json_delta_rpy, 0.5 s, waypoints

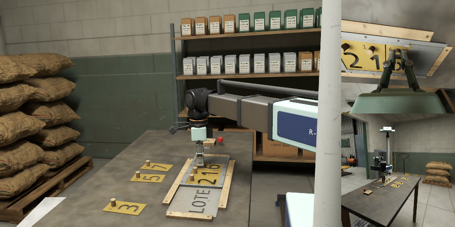R 541 479 27, 0 0 -100, 99 16 0, 13. Camera -523 276 447, 94 27 -22, 26 -96 -6

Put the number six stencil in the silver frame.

{"arm": {"position": {"x": -3.8, "y": 0.1, "z": -1.0}, "rotation": {"roll": 0.0, "pitch": 0.1, "yaw": 0.0}, "grip": 0.26}}
